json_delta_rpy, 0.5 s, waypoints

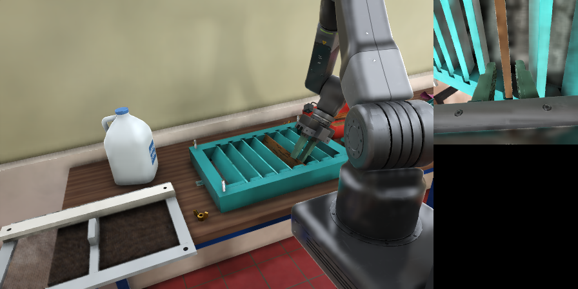R 402 -46 56, 0 57 -82, 0 -82 -57, 25. Base. Camera -301 420 533, 86 -25 -45, -33 -94 -9

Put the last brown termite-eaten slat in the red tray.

{"arm": {"position": {"x": -0.5, "y": 9.7, "z": -14.4}, "rotation": {"roll": 0.1, "pitch": -0.1, "yaw": -0.1}}, "base": {"forward": 0.0, "left": 0.1, "turn_left": 0.0}}
